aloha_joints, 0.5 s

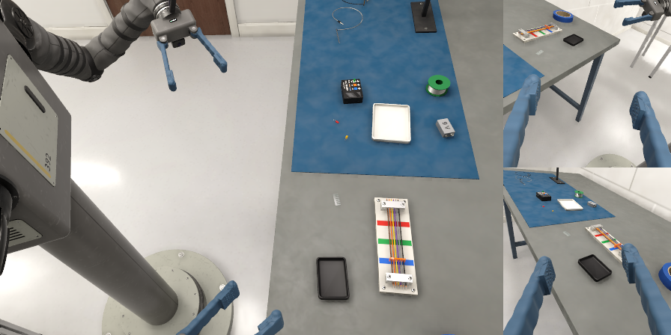R joints -41 31 46 137 115 -57 129, 380 -361 1011, 82 51 -24, 57 -75 34, 84. L joints 4 38 10 128 -105 97 -69, 397 169 1041, 17 -93 -33, -98 -20 6, 111. Camera 409 -544 1642, 5 57 -82, 96 -26 -12
[0.071, 0.655, 0.181, 2.230, -1.831, 1.697, -1.205, 0.90, -0.714, 0.542, 0.798, 2.388, 2.000, -0.986, 2.259, 0.68]

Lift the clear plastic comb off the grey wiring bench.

[0.562, 0.647, -0.365, 2.097, -2.161, 1.772, -1.080, 0.57, -0.411, 0.679, 0.640, 2.303, 1.893, -1.094, 1.760, 0.49]
